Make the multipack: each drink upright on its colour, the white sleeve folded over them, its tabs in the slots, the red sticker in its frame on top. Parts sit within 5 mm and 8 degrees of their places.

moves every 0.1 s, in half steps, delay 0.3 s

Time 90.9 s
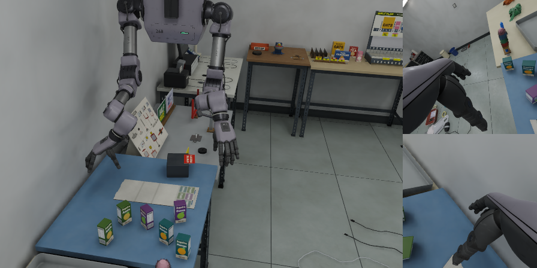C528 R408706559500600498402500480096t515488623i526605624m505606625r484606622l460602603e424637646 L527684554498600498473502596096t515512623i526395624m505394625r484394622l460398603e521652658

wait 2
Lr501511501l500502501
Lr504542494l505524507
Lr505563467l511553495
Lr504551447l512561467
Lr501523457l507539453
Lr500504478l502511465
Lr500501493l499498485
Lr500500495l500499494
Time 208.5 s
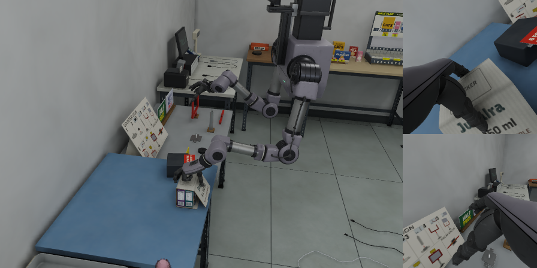C528 R494691735430571509489477597096t515488623i526605624m505606625r484606622l460602603e604702716 L496739585490600501599510487096t515514623i526395624m505394625r489460565l473462559e604700593

Lm500505500
Lm500505500
Lm500505500
Lt500498501i500502501m500501500
Lt500489503i499508502m500504500r500500499l500500499
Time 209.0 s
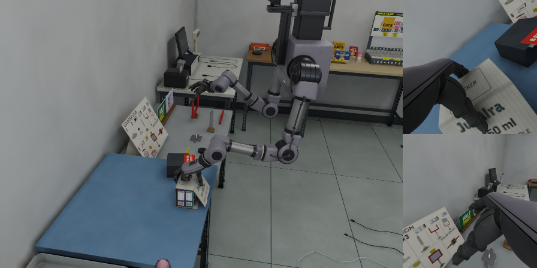C528 R494691735430571509489477597096t515488623i526605624m505606625r484606622l460602603e604702716 L495739585490600501599510487096t515514622i526395624m505402625r489460566l473462559e603700593

Lt500480505i499512503m500508500r500500497l500500497
Lt500475505i499514503m500511500
Li499510502m500511500r500500497
Lt501480503i499512501m500513499r500500497l500500498
Lt501483502m500514499l500500498
Lm500513499r500500497l500500498
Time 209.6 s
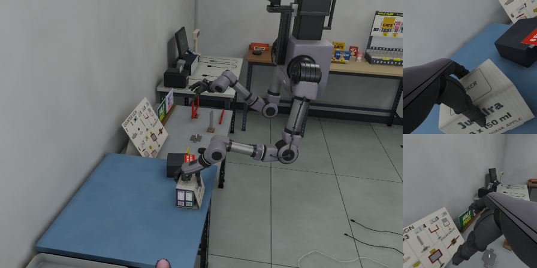C528 R494691735430571509489477597096t515488623i526605624m505606625r484606622l460602603e604702716 L495739585490600501599510487086t515505625i525401626m505406625r489460563l473462557e603700593

Li500507501r500499497l500499498
hold
L500502500501500502500t500481503i500505501r500499498l500499498
L500504500503500508500
L502504499501500509500i500505501r500499498l500499498
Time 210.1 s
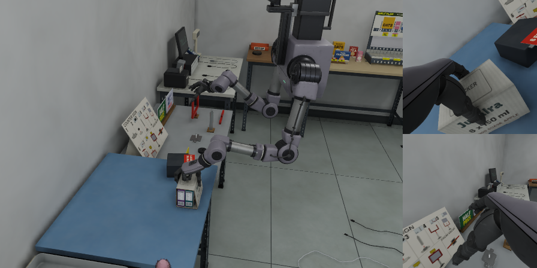C528 R494691735430571509489477597096t515488623i526605624m505606625r484606622l460602603e604702716 L495739585490600501599510487083t515505625i525406626m505408625r488459559l473462554e603700593

hold
Lt501482503i500507501r500499499l500499499
hold
hold
L504506500t500489502i500505501m500508500
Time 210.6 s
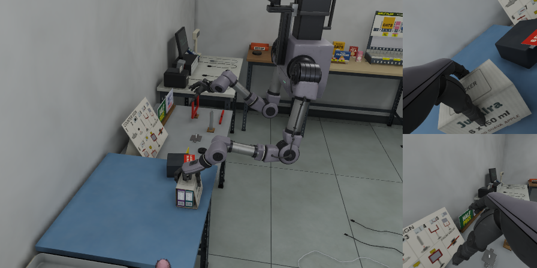C528 R494691735430571509489477597096t515488623i526605624m505606625r484606622l460602603e604702716 L495739585487599502598513487084t515505625i525404626m505407626r488458556l472461551e604700593

L507504500t500497501i500501500m500502500
L509504499500500500500t500501500i500499500m500499500
L506502498500500496500
L503500498500500496500t500501500i500499501
Lm500501500
Lt500499500i500499500m500497500
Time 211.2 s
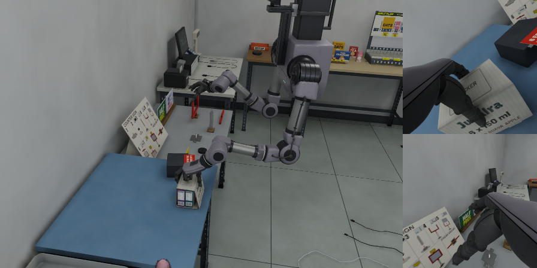C528 R494691735430571509489477597096t515488623i526605624m505606625r484606622l460602603e604702716 L496739585489599501598511487089t515508624i525402626m505405626r488457556l472460551e605700593

Lt500499500i500497499m500492500r500502504l500501503
L500502500t501500500i500496498m500487499r500501505l501502505
Li500496499m500492500r500501505l501502506
Lt501500500r500501506l500501505
Lt500495501i500504501m500502500r500501506l500500504
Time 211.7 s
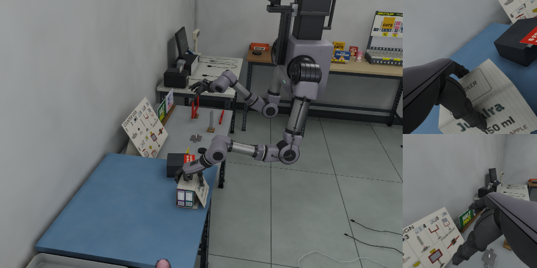C528 R494691735430571509489477597096t515488623i526605624m505606625r484606622l460602603e604702716 L496739585490600501599510487096t515511623i526396625m505399626r488458558l472461553e604700593

L498500501i499509502m500505500
L496500500i500504502m500505500
L494500502m500505500
Lm500505500
Lm500505500
